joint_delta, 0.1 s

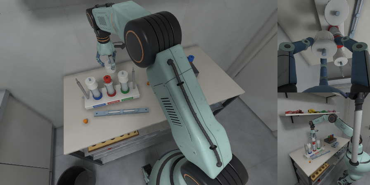R joints -15 41 62 -2 71 -117, 605 167 258, 1 0 -100, -68 73 -1, 55, tips 0 -34 146, 31 18 146, -31 18 146. Torso joints 305. Base. Head -19 55. Camera 38 186 747, 54 -19 -82, -33 -95 0

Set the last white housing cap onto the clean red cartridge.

R467459576498466384485t500512497i484491495m516490495 B500500500
